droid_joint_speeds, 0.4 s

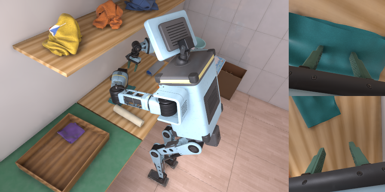R joints 105 39 -82 87 -97 82 136, 579 -207 124, 5 14 -99, 100 0 5, 57. L joints 99 6 -93 69 75 -80 73, 534 -3 14, -1 0 -100, 14 -99 0, 64. Torso joints 400. Base. Camera -138 975 1149, 31 -65 -69, -85 -51 10

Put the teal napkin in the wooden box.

[0.00, 0.00, 0.00, 0.00, 0.00, 0.00, 0.00, 0.48, 0.00, 0.01, -0.01, 0.03, -0.02, 0.01, 0.02, 0.40, 0.000, 0.000, 0.000, 0.000]
